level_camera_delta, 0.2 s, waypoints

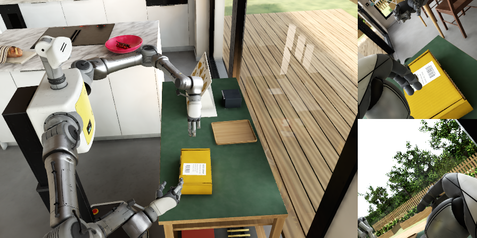R -76 944 783, 20 11 97, 92 -36 -15, 43, tips 12 10 134, 16 91 135, 6 47 80, -11 43 71. L 22 953 1133, 2 100 0, 4 0 100, 65, tips 12 -10 134, 26 -91 136, 7 -91 135, -11 -43 71. Base. Camera 1967, -3 61 79, 100 5 0

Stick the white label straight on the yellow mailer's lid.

done
